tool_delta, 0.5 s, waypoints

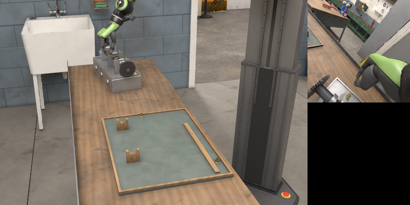R -220 513 1639, 0 100 -1, -84 0 -54, 1, tips 15 36 124, 16 59 125, 7 45 62, -11 43 56. Base. Camera 1562, -1 43 90, 100 1 0

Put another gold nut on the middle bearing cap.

R502500499500499500499t501510497i502491497m500500500r500500500 B469502404
